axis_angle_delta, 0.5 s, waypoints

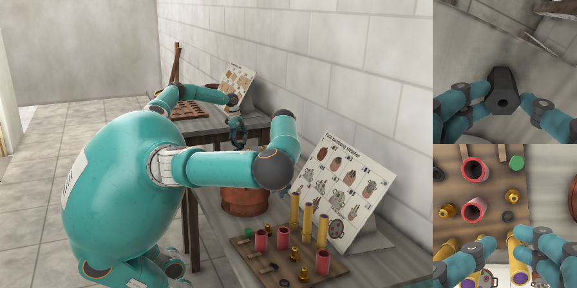R 417 -242 188, 0 2 -100, -1 100 2, 16, tips 0 -17 145, 12 16 146, -12 16 146. L 579 508 51, 17 -14 -98, 92 38 10, 27, tips 0 23 145, 12 -22 146, -12 -20 146. Base. Camera -86 -1190 769, 28 89 -37, 95 -31 -2

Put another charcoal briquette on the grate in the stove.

right position: 0.0 0.0 0.0; gripper: 1.6; thumb: 0.0 0.0 0.0; index: 0.0 0.0 0.0; middle: 0.0 0.0 0.0
left position: -0.4 -1.3 5.7; rotation: 0.01 0.00 -1.00 1.2; gripper: 1.2; thumb: 0.0 -0.6 -0.2; index: 0.0 0.5 -0.2; middle: 0.0 0.4 -0.1
base: 0.0 0.0 0.0
